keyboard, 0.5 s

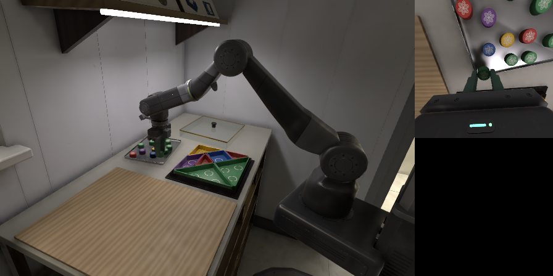R -178 496 902, 0 100 0, 37 0 93, 29. Base. Camera 548, 2 42 91, 100 -6 0

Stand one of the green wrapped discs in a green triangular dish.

> d106 r41 s42 x4
